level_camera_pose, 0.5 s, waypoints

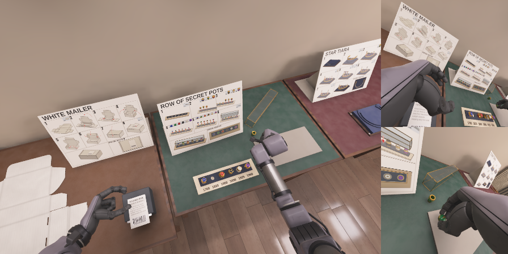R 365 816 373, 0 100 -1, 47 1 88, 12, tips 15 33 124, 22 62 125, 5 59 125, -12 43 56, -28 40 51. L -226 642 83, 83 43 35, 47 -22 -85, 48, tips 15 -16 124, 23 -78 125, 5 -79 125, -11 -40 66, -27 -37 59. Base. Head -17 60. Camera 877, 0 87 50, 100 0 0
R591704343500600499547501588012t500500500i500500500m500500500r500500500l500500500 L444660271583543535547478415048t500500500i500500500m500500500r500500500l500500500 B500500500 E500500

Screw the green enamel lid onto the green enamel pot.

R588705362500600500557500582000t501510497i500495499m500495498
